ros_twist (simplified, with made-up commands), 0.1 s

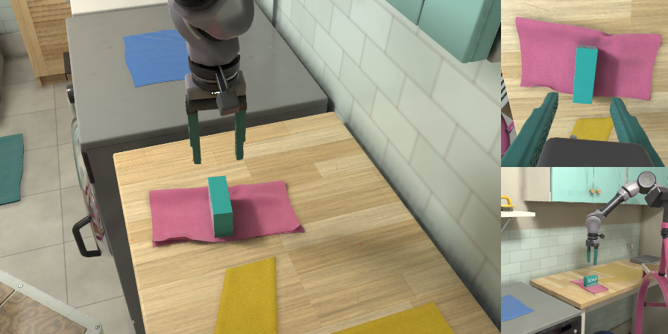R 301 502 1005, 0 0 -100, 80 59 0, 55. Camera 600 5 1514, -32 66 -68, 89 45 2

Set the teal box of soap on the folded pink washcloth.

finished: true
